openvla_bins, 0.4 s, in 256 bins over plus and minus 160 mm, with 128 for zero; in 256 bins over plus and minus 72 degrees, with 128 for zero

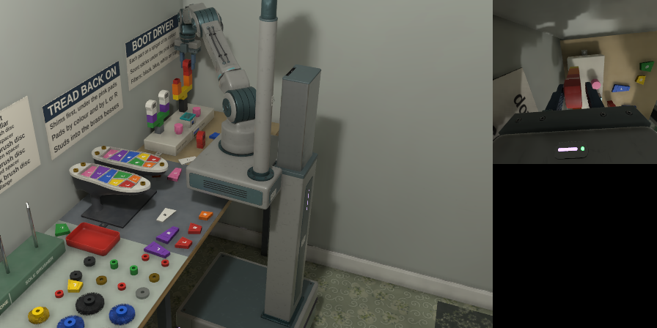R -264 -445 2482, -4 85 52, 93 22 -28, 40. Base. Camera 1174, 3 -85 -52

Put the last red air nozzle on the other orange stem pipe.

127 107 97 128 127 128 107 128 128 128
